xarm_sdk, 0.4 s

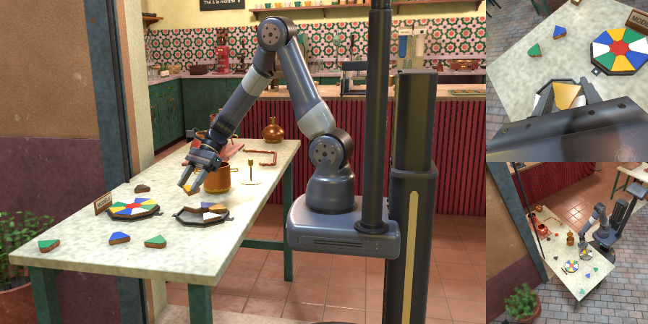R 485 65 900, 36 60 -72, 87 -49 2, 53. Base. Camera -37 1314 1337, 26 -93 -26, -97 -26 -3
arm.set_servo_cartesian([485.4, 65.4, 899.6, 178.2, -44.2, 61.7])
arm.set_gripper_position(406)
base.move(0.0, 0.0, 0.0)

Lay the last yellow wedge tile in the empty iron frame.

arm.set_servo_cartesian([469.1, 94.0, 874.3, 180.6, -46.4, 67.0])
arm.set_gripper_position(376)
